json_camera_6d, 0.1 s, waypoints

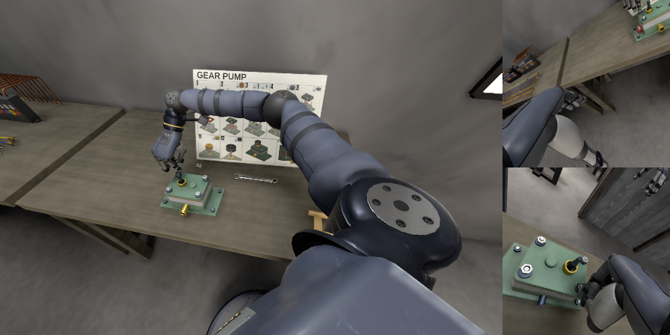R -251 6 603, 0 67 74, -43 67 -60, 0, tips 21 43 80, 18 43 123, 6 43 74, -10 40 66, -22 38 59. L -530 280 183, 0 67 75, 21 73 -65, 96, tips 15 12 123, 21 -106 124, 4 -106 125, -13 -107 122, -28 -104 102. Base. Head -42 48. Camera 1417, 0 -67 -74
{"right": {"position": [-0.251, 0.006, 0.603], "rotation": [0.902, 0.324, -0.287, -0.433, 0.670, -0.603], "gripper": 0.000, "thumb": [0.021, 0.043, 0.080], "index": [0.018, 0.043, 0.123], "middle": [0.006, 0.043, 0.074], "ring": [-0.010, 0.040, 0.066], "little": [-0.022, 0.038, 0.059]}, "left": {"position": [-0.530, 0.280, 0.183], "rotation": [0.978, -0.158, 0.139, 0.210, 0.729, -0.651], "gripper": 0.096, "thumb": [0.015, 0.012, 0.123], "index": [0.021, -0.106, 0.124], "middle": [0.004, -0.106, 0.125], "ring": [-0.013, -0.107, 0.122], "little": [-0.028, -0.104, 0.102]}, "base": [0.000, 0.000, 0.000], "head": [-0.732, 0.838]}

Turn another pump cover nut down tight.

{"right": {"position": [-0.241, 0.015, 0.597], "rotation": [0.907, 0.315, -0.281, -0.422, 0.672, -0.608], "gripper": 0.000, "thumb": [0.021, 0.044, 0.080], "index": [0.016, 0.053, 0.126], "middle": [0.006, 0.043, 0.074], "ring": [-0.010, 0.040, 0.066], "little": [-0.022, 0.038, 0.060]}, "left": {"position": [-0.527, 0.279, 0.182], "rotation": [0.978, -0.155, 0.142, 0.210, 0.730, -0.651], "gripper": 0.096, "thumb": [0.015, 0.012, 0.123], "index": [0.021, -0.106, 0.124], "middle": [0.004, -0.106, 0.125], "ring": [-0.013, -0.107, 0.122], "little": [-0.028, -0.104, 0.102]}, "base": [0.000, 0.000, 0.000], "head": [-0.717, 0.842]}
